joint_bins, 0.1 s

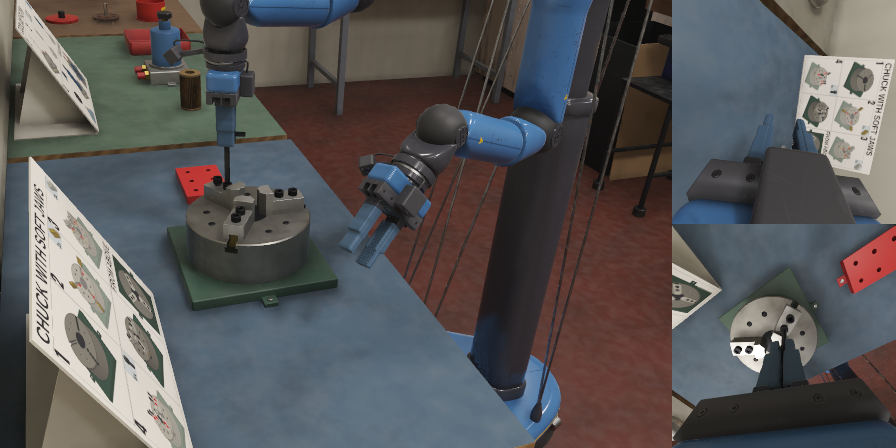R joints -34 58 40 0 -98 -129, 619 145 223, 0 0 -100, -30 -95 0, 7. L joints 30 -9 119 0 -60 69, 480 449 165, 66 39 -64, 70 -1 72, 30. Torso joints 783. Base. Camera 791 1251 685, -28 -83 -49, -96 29 6

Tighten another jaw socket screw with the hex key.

128 129 126 128 129 111 0 128 128 128 128 128 128 81 128 128 128 128
